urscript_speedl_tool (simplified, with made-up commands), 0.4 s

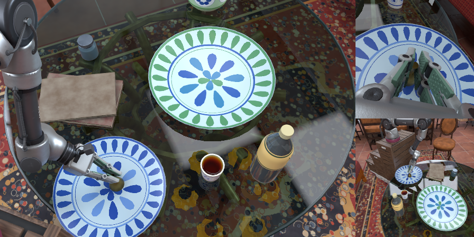R -215 1018 363, 75 63 -21, -27 0 -96, 11. Camera 1104, -1 87 49, 100 1 0

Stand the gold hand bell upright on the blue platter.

speedl(in_tool([-0.001, -0.001, 0.002, 0.00, 0.00, 0.00]), a=5)
rq_move(164)
